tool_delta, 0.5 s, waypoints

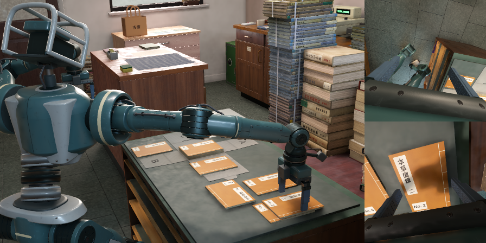R 307 683 1146, -1 100 0, 34 0 -94, 110. L -470 501 1716, 0 100 0, 94 0 35, 110. Base. Camera 726, -2 34 94, 100 5 0

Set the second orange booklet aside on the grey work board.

R501498515 L500500500500500499500 B500500500
